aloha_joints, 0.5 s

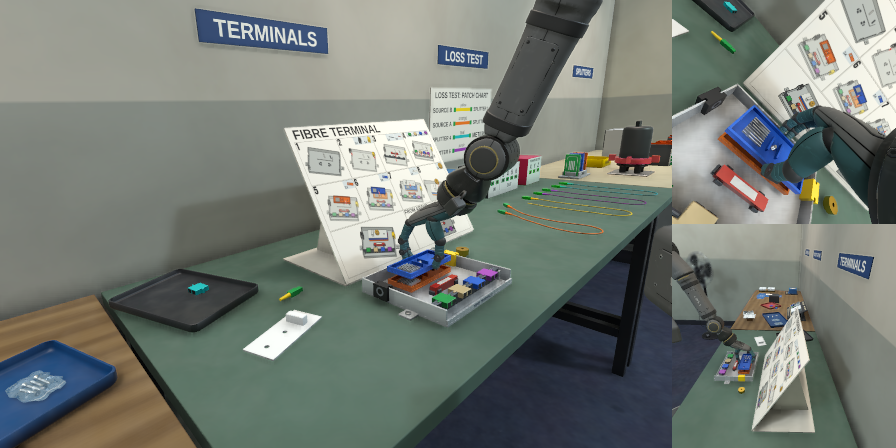R joints 58 46 6 110 -26 -14 10, 381 -348 43, 2 -1 -100, 78 -62 2, 46, tips 13 11 104, 20 70 106, 6 70 106. Torso joints 577. Base. Camera 410 302 292, 18 -95 -27, -98 -17 -5
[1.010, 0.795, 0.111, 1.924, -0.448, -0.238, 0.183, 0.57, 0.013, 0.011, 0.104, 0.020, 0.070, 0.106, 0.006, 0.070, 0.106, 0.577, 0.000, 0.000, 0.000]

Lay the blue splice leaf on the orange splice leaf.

[0.989, 0.842, 0.089, 1.906, -0.432, -0.269, 0.174, 0.39, 0.014, 0.028, 0.101, 0.020, 0.062, 0.105, 0.005, 0.060, 0.104, 0.577, 0.000, 0.000, 0.000]
